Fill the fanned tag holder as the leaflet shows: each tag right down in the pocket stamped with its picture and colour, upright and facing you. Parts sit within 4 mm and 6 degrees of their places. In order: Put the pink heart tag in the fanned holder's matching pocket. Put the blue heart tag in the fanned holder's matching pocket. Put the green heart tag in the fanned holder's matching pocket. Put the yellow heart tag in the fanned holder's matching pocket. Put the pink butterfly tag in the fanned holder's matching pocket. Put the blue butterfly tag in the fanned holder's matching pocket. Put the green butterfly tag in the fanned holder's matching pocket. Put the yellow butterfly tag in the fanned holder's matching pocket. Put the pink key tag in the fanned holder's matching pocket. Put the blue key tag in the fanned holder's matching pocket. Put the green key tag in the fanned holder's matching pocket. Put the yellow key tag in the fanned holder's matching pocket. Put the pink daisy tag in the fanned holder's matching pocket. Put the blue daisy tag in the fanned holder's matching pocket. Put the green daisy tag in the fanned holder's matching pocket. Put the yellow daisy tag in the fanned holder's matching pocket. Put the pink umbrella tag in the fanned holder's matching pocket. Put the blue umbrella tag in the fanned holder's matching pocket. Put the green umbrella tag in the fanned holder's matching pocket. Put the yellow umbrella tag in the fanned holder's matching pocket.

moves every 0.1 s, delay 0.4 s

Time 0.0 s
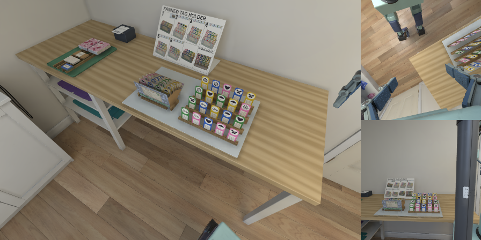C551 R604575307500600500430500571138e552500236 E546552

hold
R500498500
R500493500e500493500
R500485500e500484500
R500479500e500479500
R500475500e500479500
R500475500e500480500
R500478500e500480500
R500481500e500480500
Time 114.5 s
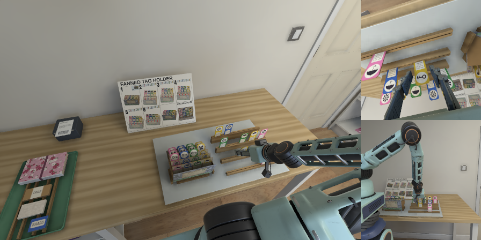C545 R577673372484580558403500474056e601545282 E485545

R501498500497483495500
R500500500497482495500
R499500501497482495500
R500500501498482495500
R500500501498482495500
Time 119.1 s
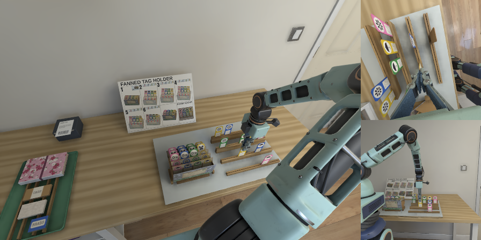C545 R576668373500600500526500404000e585539308 E485545

R468467504492500498500
R458478506490500498500e480498522
R453487506489500498500e481505529
R452493505488500497500e480510534
R450495505489500497500
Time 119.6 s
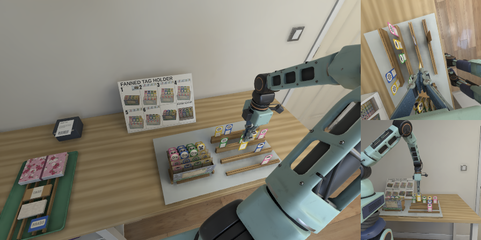C545 R572649373501600498526497404000e578529303 E485545

R450496506489500497500
R451496505489500498500
R452501503489501498500
R458508499490501498500
R475515495494500498500
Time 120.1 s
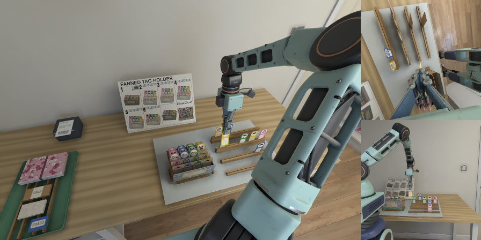C545 R547641376506597477526477406000e567531318 E485545

R492518493
R499512494
R500504498
hold
hold
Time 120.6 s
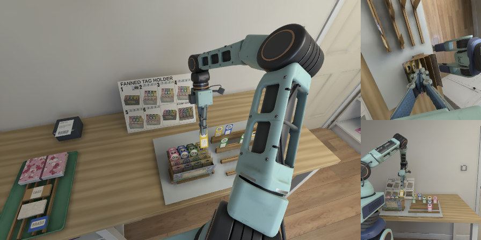C545 R525643376511591460523459412000e554540334 E485545

R500506500
R500512500
R500514499e504509505
R501514496
R502520492
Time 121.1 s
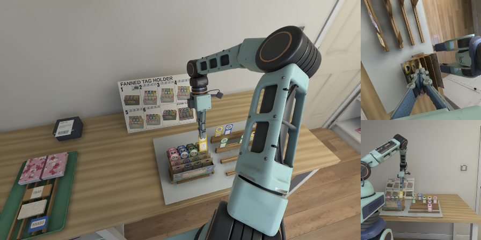C545 R524647375510591460524459412000e554541334 E485545

R503524489
R503523489500500500500
R503519492
R502511495
R500505498500500500514
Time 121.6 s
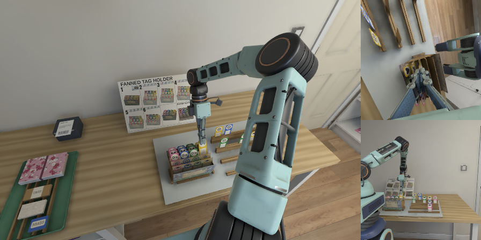C545 R525657371510591460524459412000e556545337 E485545

R500502499
hold
hold
hold
hold
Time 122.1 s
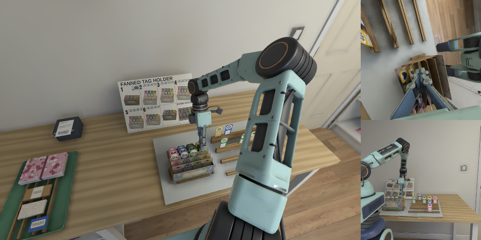C545 R525663369510591460524458412005e557547337 E485545

R499487506
R502477512501500500500
R521482515503500501500
R541493516505500502500
R552498516507500502500e527497483
R552500516508500502500
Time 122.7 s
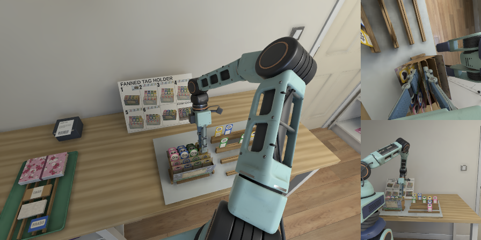C545 R525661369510591460524459412020e557546337 E485545

R551500516508500502500
R551500517507500501500
R552500516507500501500
R551501516508500502500
R551500516508500502500e524508486
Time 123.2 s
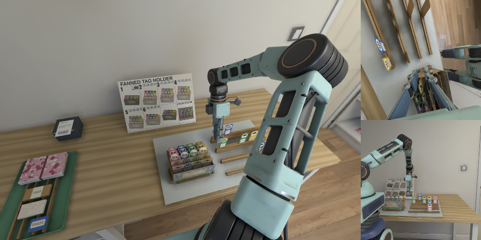C545 R546656378508595469525468408020e567543329 E485545

R550500516507500501500e522510488
R551500516508500501500e520511490
R550500516508499501500e519513490
R551500517508500501500
R548501516507500502500
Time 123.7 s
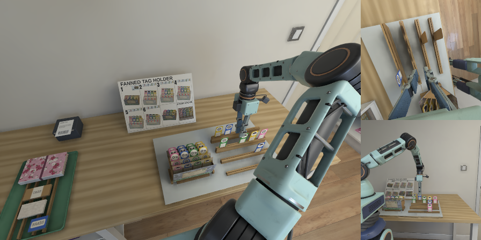C545 R574656387503598483526482405020e579545322 E485545

R538504512506500501500
R524507507504500500500
R511505504
hold
hold
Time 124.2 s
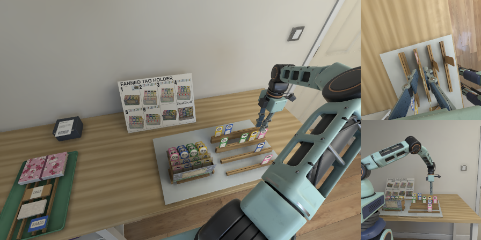C545 R602656396500600496526496404020e589554318 E485545

hold
R499507500501500500500
R499515501
R500517501
R500514501
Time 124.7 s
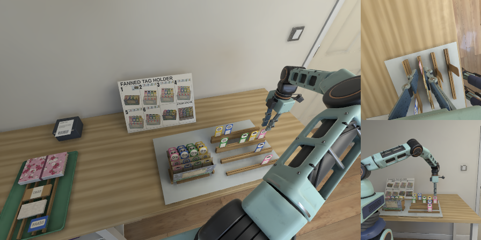C545 R608658398500600499526500403020e591557318 E485545

R500508500
hold
hold
R500500500500500500480
hold
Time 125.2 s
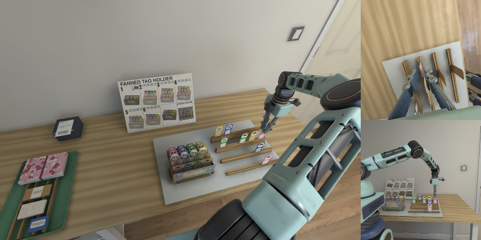C545 R608665399500600500526500403020e592560319 E485545

hold
hold
hold
hold
R500486500
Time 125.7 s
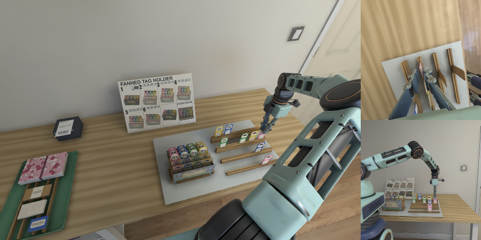C545 R608665399500600500526500403005e592560319 E485545

R500471500
R500457500
R499451499e495479492
R494448498499500500500e493477491
R486453494
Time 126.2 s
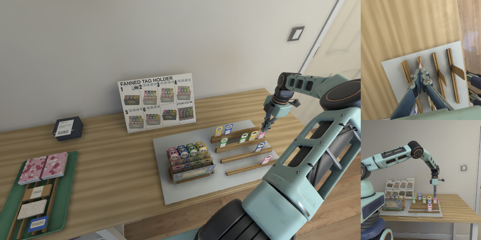C545 R608661398500600501526501403000e591557317 E485545

R471470489498500500500
R457487485497500500500
R451498483496500499500
R449501482496500500500
R449502481496500500500e486484495
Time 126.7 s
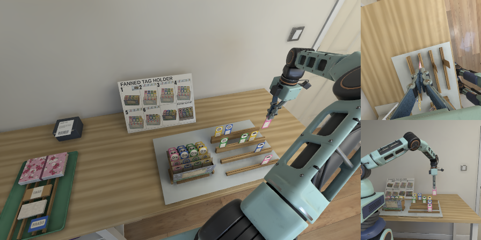C545 R604636397500600500526500403000e586543312 E485545

R451501482497500500500
R450501482497500500500
R449501482496500500500
R449502482496500500500
R450502482497500500500
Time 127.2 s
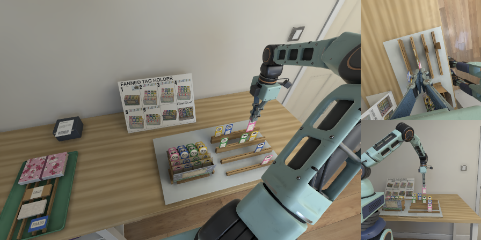C545 R576635387502600494526494404000e577531309 E485545

R449502482497500500500e485492504
R450501482497500500500
R451502482496500500500
R450501482496500500500
R450501482497500500500
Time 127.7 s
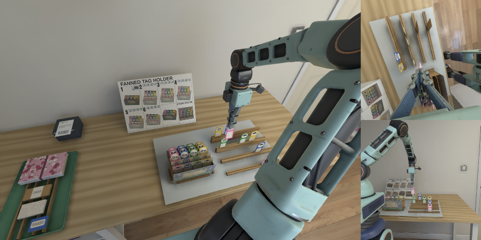C545 R552636378503599489526489404000e568525309 E485545

R450502482497500500500
R450502482497500500500
R450502482497500500500e482503512
R450502482497501500500e482504514
R455504483497500500500e482505515
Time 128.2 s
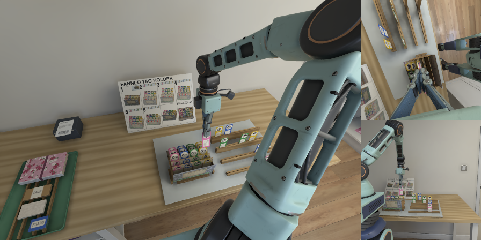C545 R524637368505598483526483405000e558522313 E485545

R470512487
R488519491
R498514496
R500505499
hold
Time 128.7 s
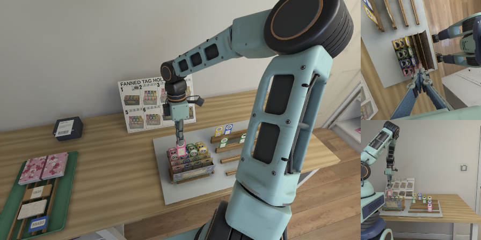C545 R497638358506597478526477406000e546523321 E485545

hold
R500505501
R499511502
R499514501
R500515499500501500500
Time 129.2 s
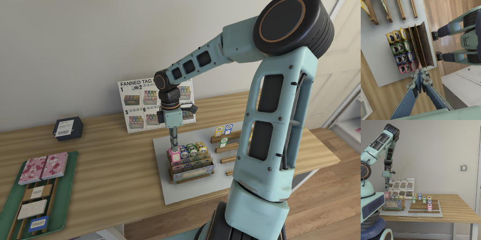C545 R494644355506597478526477406000e545525323 E485545

R501520495
R502526494
R502525494
R501520495
R501512497
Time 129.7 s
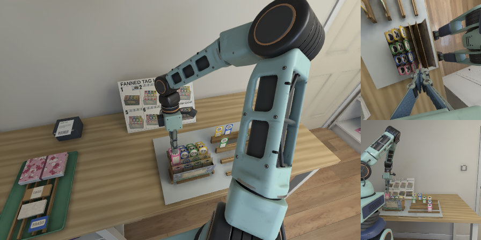C545 R494649355506597477525476406000e544528327 E485545

R500505499500500500514
hold
hold
R500500500
hold
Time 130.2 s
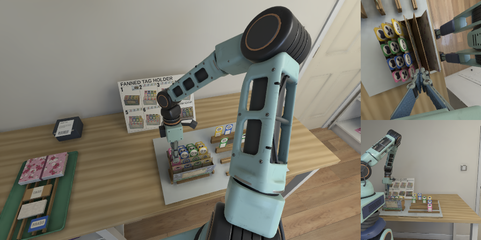C545 R494660352505597477525477406000e543532331 E485545

hold
R500488503
R503477508
R517481517501500500500e514494490
R533491526503500501500e521499492
R542498530504500501500e523501492
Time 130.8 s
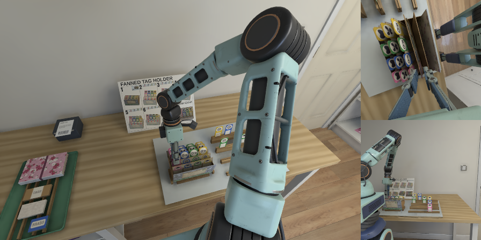C545 R494660352505597477525477406020e543531330 E485545

R543500530504500501500
R543500530504500501500
R544500531504499501500
R543500530504500500500
R543500530505500500500
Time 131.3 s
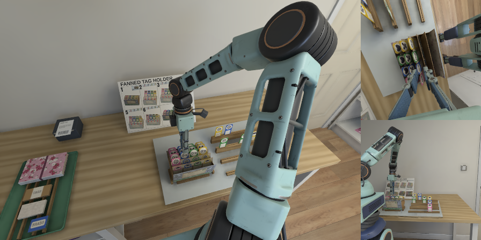C545 R506653363504598481525481405020e551530326 E485545

R543500530505500500500e520510497
R543500529504500501500
R543500530504500501500
R542500530505500500500
R541499530505500500500
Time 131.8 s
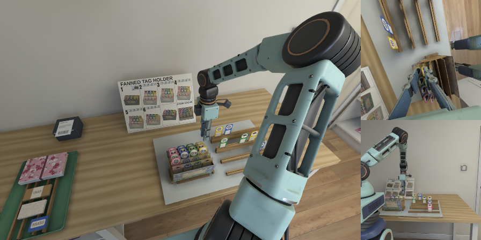C545 R530653380502599489526488404020e562533324 E485545

R540500529505500501500
R530504522
R520507514503500500500
R509505507
hold
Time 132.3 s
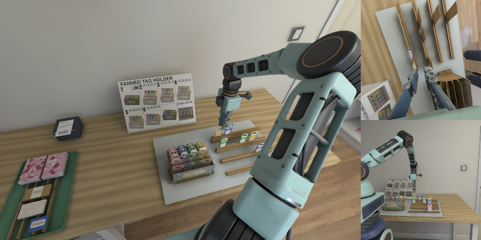C545 R556653398500600497526497404020e573542324 E485545

hold
hold
R499507500
R499514500
R499517501
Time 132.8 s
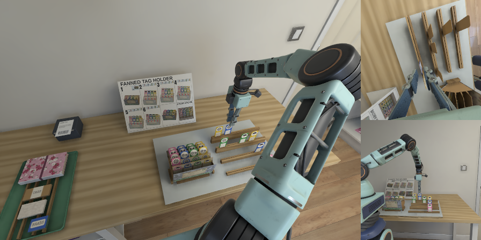C545 R563655403499600500526500403020e575545325 E485545

R500514501e503509505
R500508500e503506503
Re501502501
hold
R500500500500500500480
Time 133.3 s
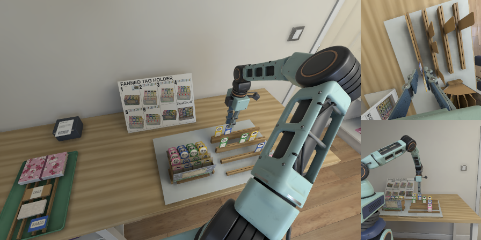C545 R563660403500600500526500403020e575548327 E485545

hold
hold
hold
hold
hold
hold
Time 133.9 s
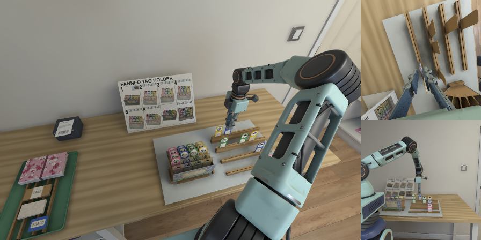C545 R563662404500600500526500403008e576549327 E485545

hold
R500486500
R500472500
R500459500
R498453499
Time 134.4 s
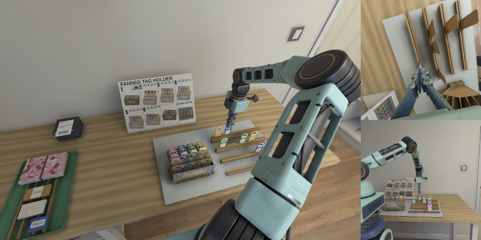C545 R563662404500600500526500403000e576549327 E485545

R491451494498500500500
R483456488497500499500e490478487
R472470480496500499500
R464485473495500499500
R459496470495500499500
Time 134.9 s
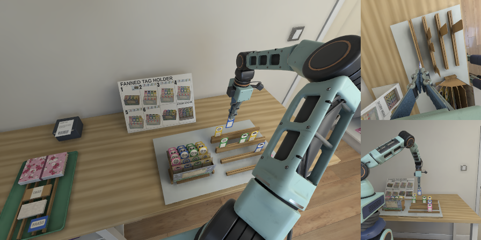C545 R561640403500600500526500403000e573538321 E485545

R457501469495500499500
R457503469494500499500
R458503469494500499500
R457503469494500500500e487493500
R458502470495500500500e488495501
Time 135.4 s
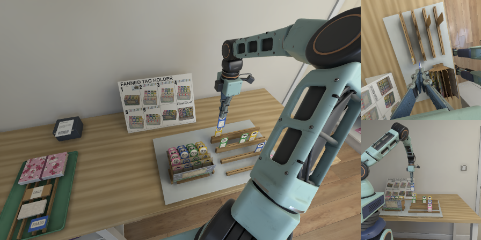C545 R545632390502600494526493404000e566529316 E485545

R458503469495500499500
R459504470495500499500
R461509470495500500500
R466515471495500500500
R480521479
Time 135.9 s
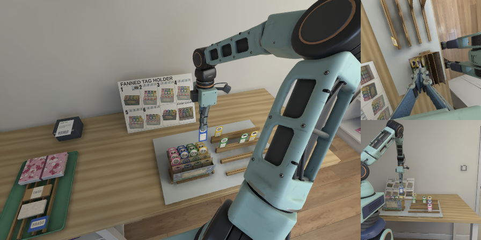C545 R519634371505598483526483405000e555523316 E485545

R492522488
R499514496
hold
hold
hold
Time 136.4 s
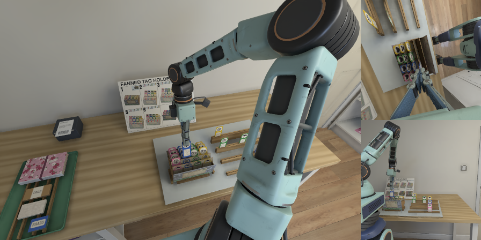C545 R505641359506597477526476406000e549523319 E485545

hold
R499505501
R499511502
R500514501
R501515498
R501520495e503508508
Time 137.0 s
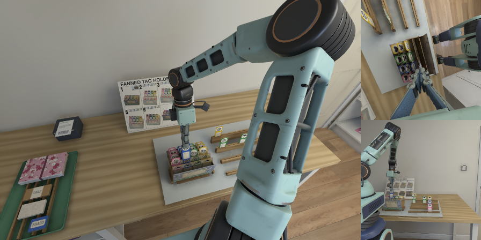C545 R505644358505597477526477406000e549524321 E485545

R501526493e503511510
R502525494e501511510
R501520495
R501512497
R500506499500500500514
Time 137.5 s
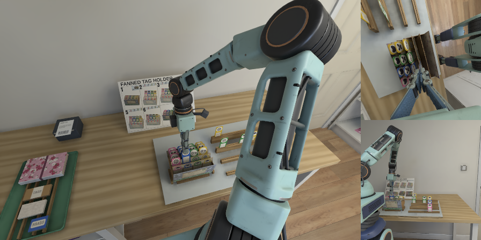C545 R505653357506597477526477406000e550528325 E485545

hold
hold
hold
hold
hold
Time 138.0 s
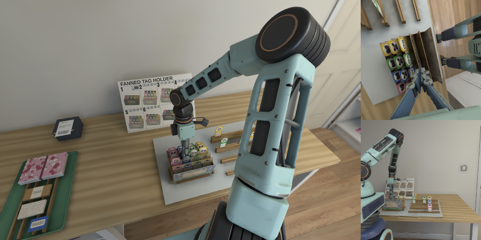C545 R505661355505597477526477406008e550532329 E485545

R500489503
R502478507
R515477514502500501500
R529484519504500501500
R538494522505500501500
R541501523506500501500
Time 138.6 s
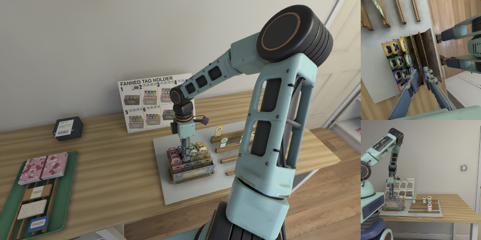C545 R506657356505597477526477406020e550531328 E485545

R543505523506500501500e523504492
R544505523506500501500
R544505523506500501500
R543505522506500501500
R542505522506500501500
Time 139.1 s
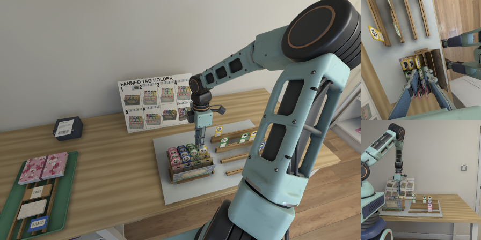C545 R523652367503599486526485405020e557527320 E485545

R540505520505500501500
R531507516504500501500
R519509510503500500500
R508506505
hold
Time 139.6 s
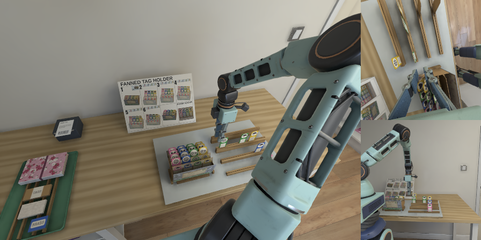C545 R549656381500600497526497404020e571532316 E485545

R500500500501500500500
hold
hold
R500507501
R500514501
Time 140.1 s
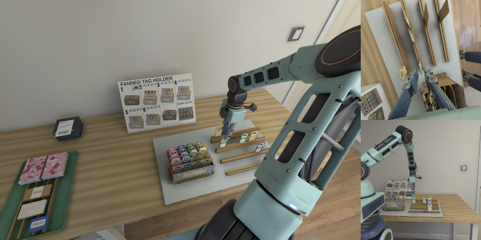C545 R554658384500600499526500403020e573535317 E485545

R500516501e504510507
R500514501e504509506
R500508500e501505504
R500503500e500501501
hold
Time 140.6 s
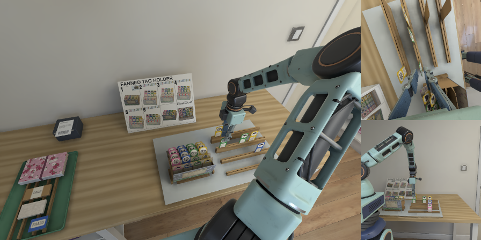C545 R554663384500600500526500404020e574537318 E485545

R500500500500500500480
hold
hold
hold
hold
hold
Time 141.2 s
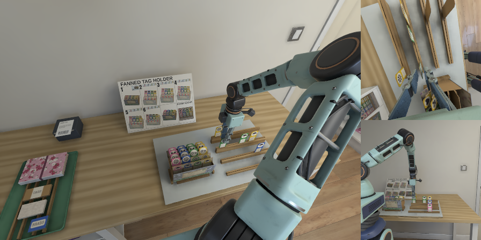C545 R554665384500600500526500403018e575538319 E485545

hold
hold
R500487500
R499473499
R496460497
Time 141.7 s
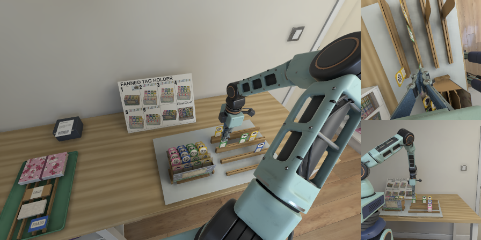C545 R554665384500600500526500403000e575538319 E485545

R491455495498500499500
R481458490496500499500
R470466485494500499500e484484492
R462477481493500499500e483489499
R457486478492500498500e480492505
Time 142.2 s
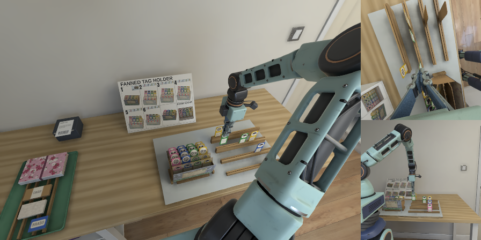C545 R553652383500600500526500403000e573533315 E485545

R454492476491500498500
R455494476492500499500
R457499476492500499500
R461506476493500499500
R476515483495500499500
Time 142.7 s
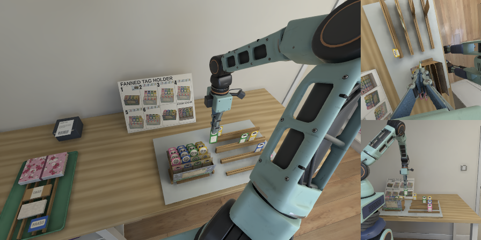C545 R534638373504599489526488404000e563523311 E485545

R491520490
R499514495
hold
R500500500
R500500500
